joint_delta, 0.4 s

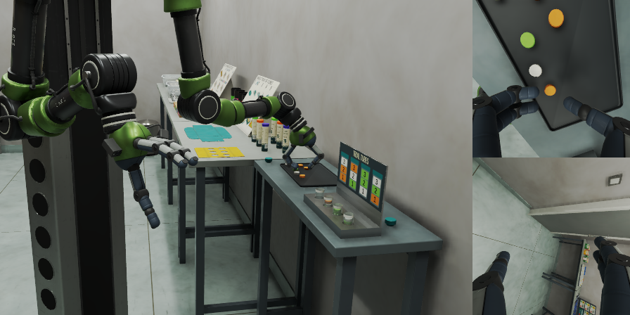R joints 9 -25 141 0 -99 0, 428 -273 230, 83 -13 -54, 53 -8 84, 126, tips 0 -75 146, 12 74 147, -12 74 147. L joints 70 3 89 38 -69 117, 305 619 34, 7 2 -100, 97 24 7, 33, tips 0 25 129, 12 -24 131, -12 -24 131. Torso joints 768. Base. Camera 894 -847 484, -49 83 -26, 86 51 3

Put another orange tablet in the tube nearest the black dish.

Ri500500500m500500500 L500503458510531474489t500495500i500505500m500505500 B500500500
